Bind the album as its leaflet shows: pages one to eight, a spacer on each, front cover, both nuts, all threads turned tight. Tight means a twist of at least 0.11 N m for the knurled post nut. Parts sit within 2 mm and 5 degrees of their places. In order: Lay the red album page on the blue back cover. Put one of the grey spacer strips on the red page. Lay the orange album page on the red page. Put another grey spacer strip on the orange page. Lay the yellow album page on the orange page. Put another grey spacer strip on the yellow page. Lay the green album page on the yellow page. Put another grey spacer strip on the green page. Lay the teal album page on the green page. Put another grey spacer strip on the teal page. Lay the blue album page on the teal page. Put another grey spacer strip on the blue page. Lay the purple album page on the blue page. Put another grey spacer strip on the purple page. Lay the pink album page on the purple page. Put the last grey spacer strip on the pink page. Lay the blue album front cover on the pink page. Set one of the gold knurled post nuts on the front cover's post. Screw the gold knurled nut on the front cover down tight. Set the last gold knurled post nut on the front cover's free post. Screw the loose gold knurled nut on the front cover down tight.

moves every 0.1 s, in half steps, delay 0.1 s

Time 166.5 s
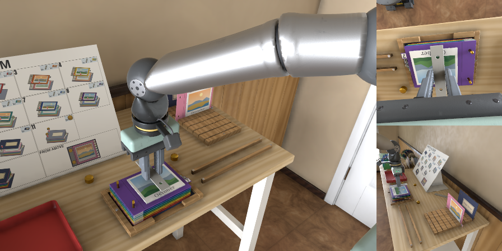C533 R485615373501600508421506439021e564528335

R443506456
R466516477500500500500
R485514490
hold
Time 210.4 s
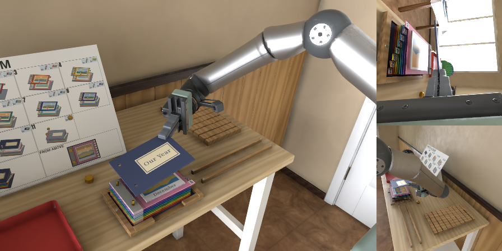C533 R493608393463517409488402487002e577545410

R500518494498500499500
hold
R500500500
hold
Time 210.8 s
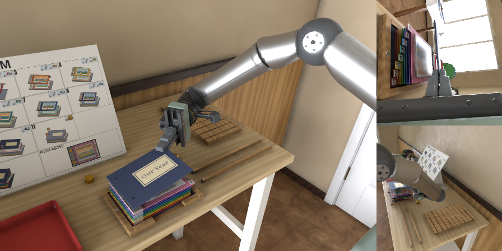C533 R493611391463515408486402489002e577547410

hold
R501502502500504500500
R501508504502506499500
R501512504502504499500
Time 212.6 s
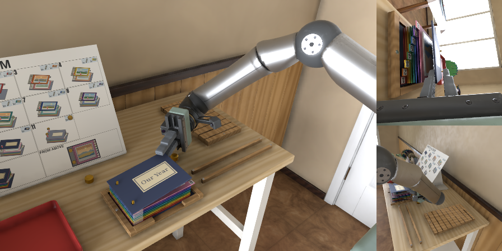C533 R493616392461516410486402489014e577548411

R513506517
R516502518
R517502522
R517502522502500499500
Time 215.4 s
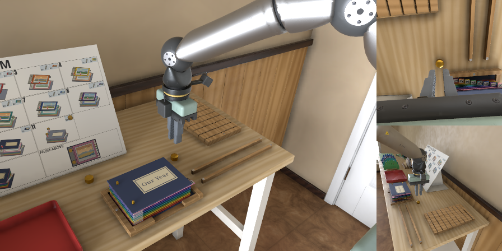C533 R501618414500600500562500421014e573521375

R499520498500500500516
R499540498
R499556498
R502560499
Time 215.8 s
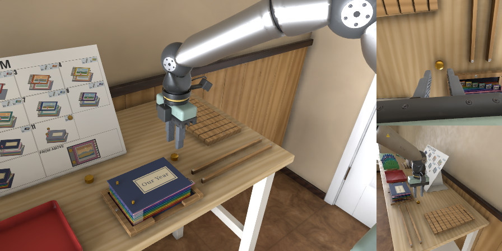C533 R501625413500600500562500421030e571523376

R500548500
R500530500
R500512500
hold
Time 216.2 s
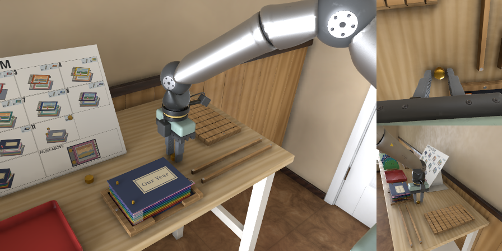C533 R501633413500600500562500421030e569526377

hold
R500500500500500500492
hold
R500500500500500500492
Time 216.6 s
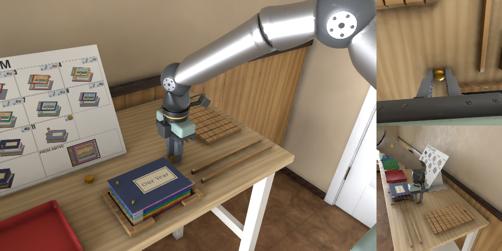C533 R501633413500600500562500421022e569526378

hold
R500496500
R500480500
R499456498500498500492
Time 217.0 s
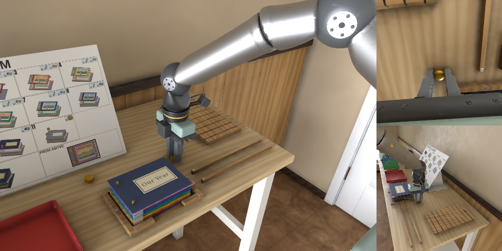C533 R501631413500600500562500421020e570526377

R498430494500496500500e518472484
R496418485500488500500e521468479
R485440454500464500500
R474472424500440500500
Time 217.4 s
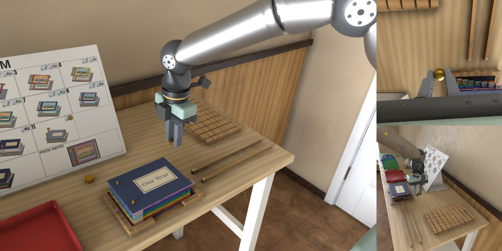C533 R499616409500600500572500431020e574519373

R467490410500430500500
R469496409500428500500
R469498409500428500500
R467500410500430500500
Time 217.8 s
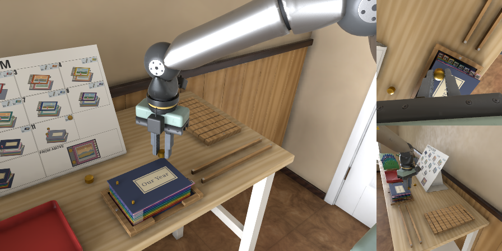C533 R492615388500600500598500479020e573519369

R467498410498430501500
R469500409498428501500
R470498413500430500500
R471500417500434500500e480518473
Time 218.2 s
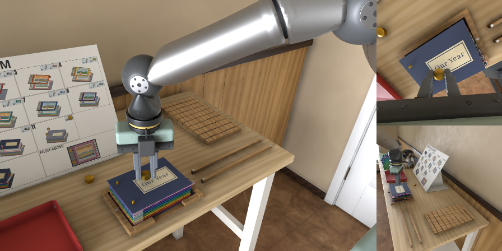C533 R485614368500600500594500533020e569522365

R478510438500452500500
R487516462500472500500
R494512485498486501500
hold
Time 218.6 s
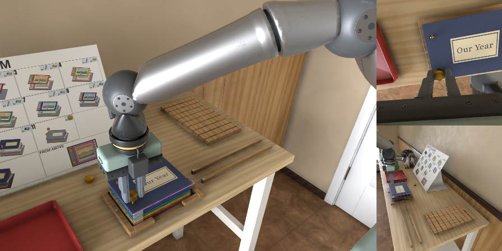C533 R482617359500600500582500557020e566525361

hold
hold
R500504500
R502508499
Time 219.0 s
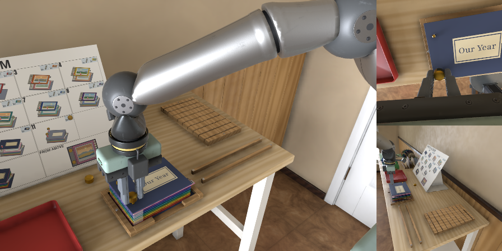C533 R482618359500600499582500557020e566525362

R502510499
R500510500
hold
hold
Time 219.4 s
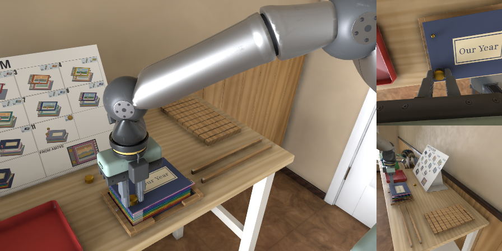C533 R482619359500600499582500557020e565526362

R500502500502516499500
R500502500502534499500
R500502500500564500500
R500502500500590500500
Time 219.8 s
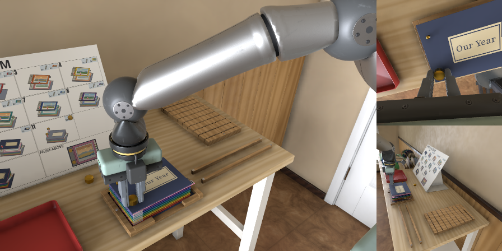C533 R482619359500600500595500532020e565526360

R500502500500600500500
R500502500500604500500
R500502500500604500500
R500502500500602500500e498500465
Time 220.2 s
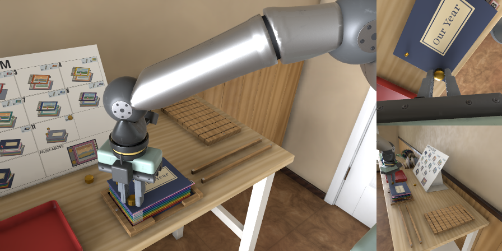C533 R482619359500600500589500455020e565525354

R500502500500602500500
R500502500500604500500
R502502499499604498500
R502502499499604498500
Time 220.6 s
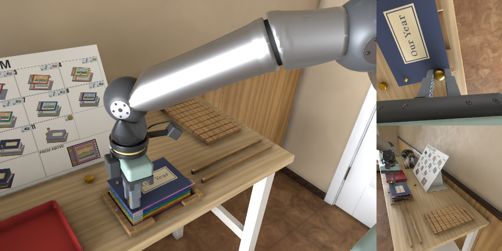C533 R482619359500600500531500405020e565526347

R502502499500604500500
R500502500500602500500
R500502500499602498500
R500502500499604498500e495512468
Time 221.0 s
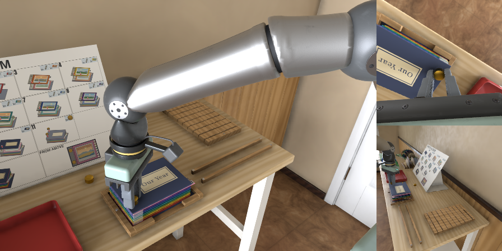C533 R482619359500600500454500411020e564527342

R500502500500604500500
R500502500500602500500
R500502500500602500500
R500502500500604500500
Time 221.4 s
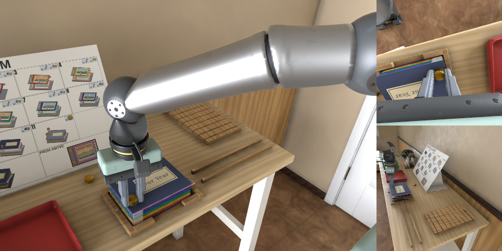C533 R482619359500600500404500471020e563529336

R500502500500604500500
R499502498500604500500e497516468
R499502498500604500500
R500502500500602500500
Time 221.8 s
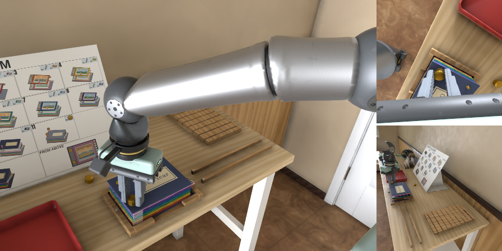C533 R482619359500600500413500549020e563532330

R500502500500602500500
R500502500500604500500
R500502500500604500500
R500502500499600498500
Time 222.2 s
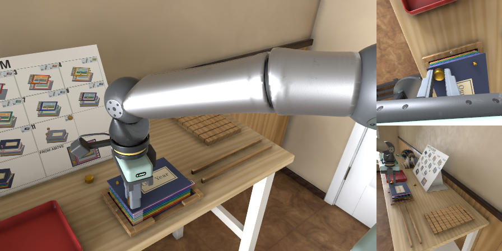C533 R482619359500600500473500596020e562535325

R500502500499580498500e494522479
R500502500500558500500
R500502500500532500500
hold
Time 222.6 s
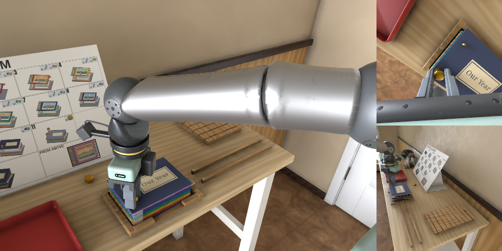C533 R482619359500600500519500598020e561538322

hold
R500502500500484500510
R500500500500464500507
R500500500500434500500
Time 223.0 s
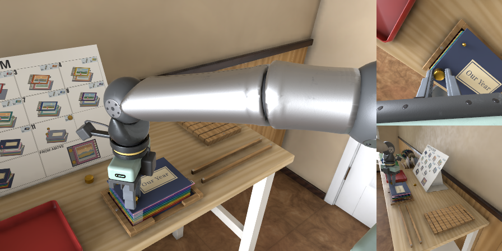C533 R482619359500600500507500600027e561537322

R498498501500408500500
R498500501500396500500
R500500500500394500500
R500498500500396500500
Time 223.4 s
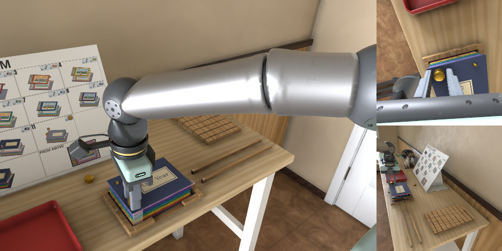C533 R482619359500600500436500577027e562533328

R500500500500396500500e504486520
R500500500500394500500
R500500500500394500500
R501500502500394500500
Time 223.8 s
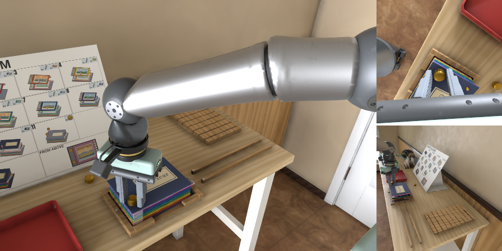C533 R482619359500600500400500507027e563530333

R500500500500394500500e502490522
R500500500500396500500
R500500500500396500500
R500500500500394500500
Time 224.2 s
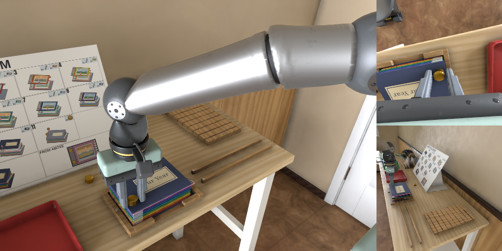C533 R482619359500600500426500432027e564528339

R500500500500394500500
R500498500500396500500
R500500500499396498500e500498523
R500500500499394498500
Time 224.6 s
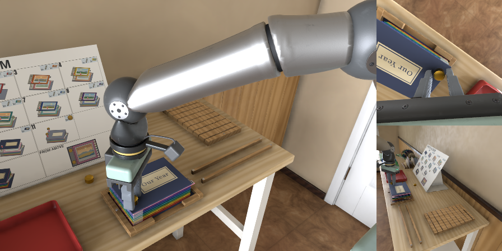C533 R482619359500600500498500400027e564526345

R500502500500394500500
R501500502500394500500
R500500500500396500500
R500500500500396500500
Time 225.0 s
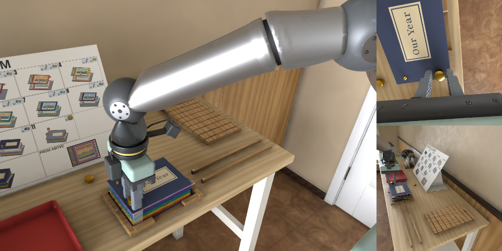C533 R482619359500600500571500430027e565525351

R500500500500394500500
R500500500500394500500e502500522
R500500500500394500500
R499500498500394500500
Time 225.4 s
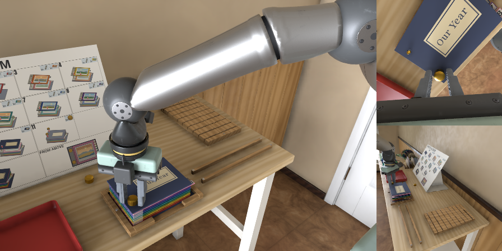C533 R482619359500600500600500504027e565525357

R500500500500396500500
R500500500500396500500
R500500500500398500500
R500500500500418500500
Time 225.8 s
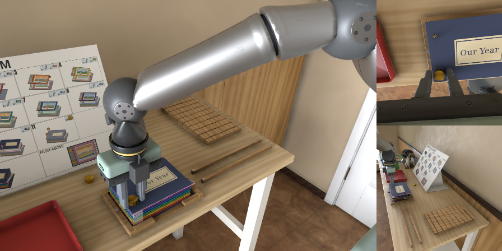C533 R482619359500600500567500575027e565526364

R500500500500440500500
R500500500500468500500e499500502
hold
hold
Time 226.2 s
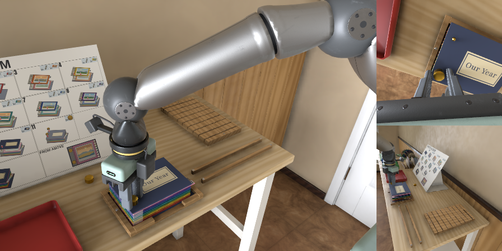C533 R482619359500600500543500590027e565526365

hold
R500500500500514500492
R500500500500534500500
R500500500500566500492
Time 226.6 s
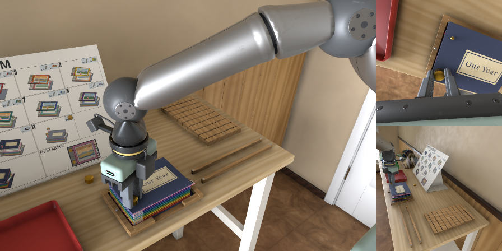C533 R482619359500600500554500584019e565526364

R500500500498592501500
R500502500500602500500
R500502500500604500500
R500502500500604500500
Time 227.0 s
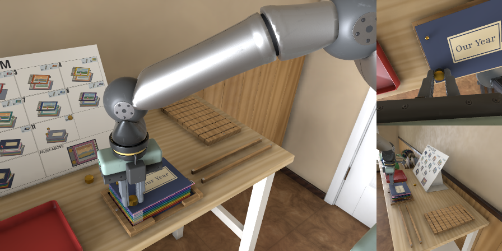C533 R482619359500600500597500525019e565525359

R500502500500604500500e498500465
R500502500500604500500
R500502500500604500500
R500502500500604500500
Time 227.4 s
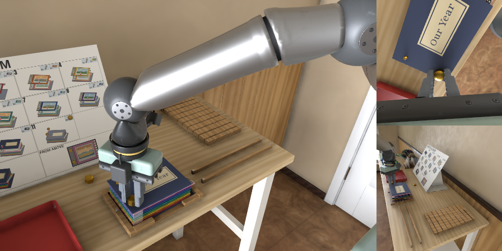C533 R482619359500600500585500448019e565525353

R500502500500604500500
R500502500500604500500
R500502500500604500500
R500502500500604500500e497506468
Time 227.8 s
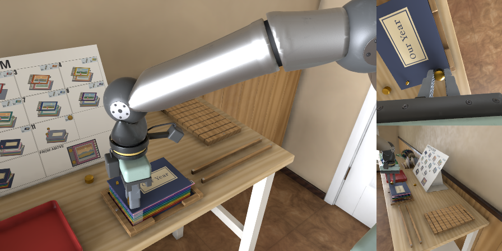C533 R482619359500600500522500402019e565526347

R500502500500604500500
R500502500500604500500
R500502500500604500500
R500502500500604500500
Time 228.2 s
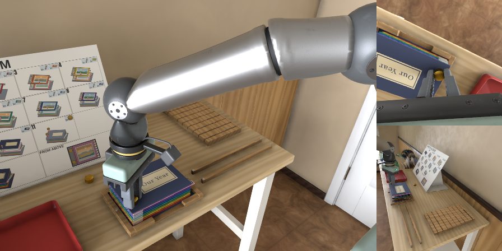C533 R482619359500600500445500417019e564527341

R500502500500604500500
R500502500500604500500e495512470
R500502500500604500500
R500502500500604500500
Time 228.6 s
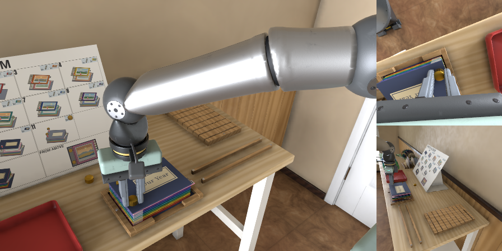C533 R482619359500600500402500481019e563530335

R500502500500604500500
R500502500500604500500
R500502500500604500500e495518470
R500502500500606500500
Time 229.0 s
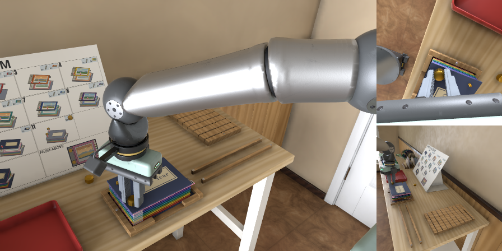C533 R482619359500600500418500558019e562533329

R500502500500604500500
R500502500500604500500
R500502500500600500500
R500502500500582500500
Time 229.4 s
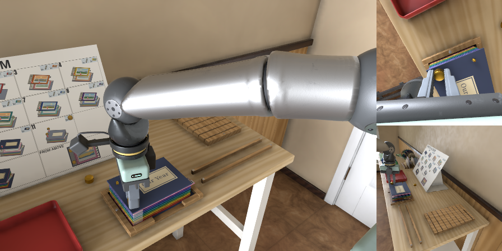C533 R482619359500600500484500599019e562536324

R500502500500560500500
R500502500500532500500
hold
hold
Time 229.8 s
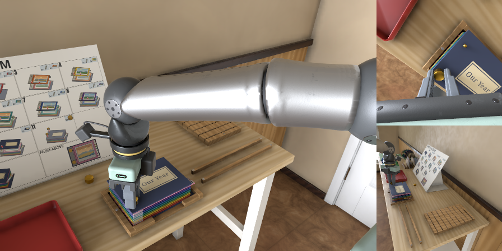C533 R482619359500600500512500599019e561537323

R500502500500484500510
R500500500500466500509e501500502
R500498500500436500500
R500498500500410500500
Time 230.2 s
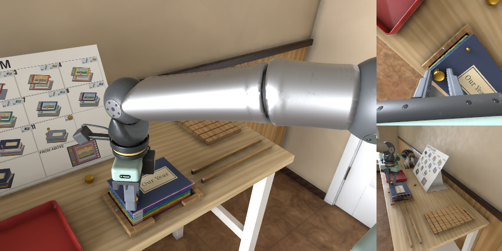C533 R482619359500600500485500599028e562536324

R501500502500400500500
R500500500500398500500
R500500500500398500500
R500498500500398500500e503486518
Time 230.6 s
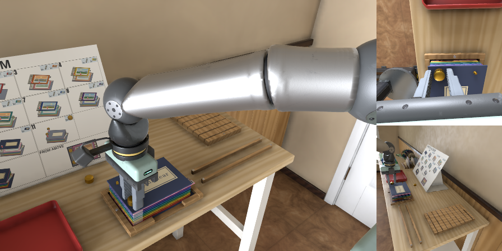C533 R482619359500600500420500560028e562532329

R500500500500398500500
R500500500500398500500
R501500502500398500500
R500500500500398500500
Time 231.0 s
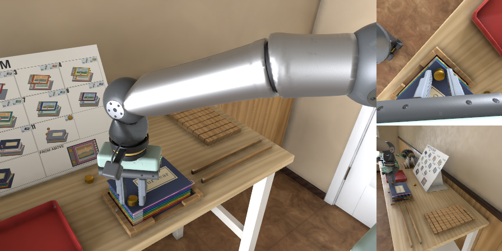C533 R482619359500600500401500485028e563529334

R500500500500398500500
R500498500500398500500
R500500500500398500500e502494520
R500500500500396500500
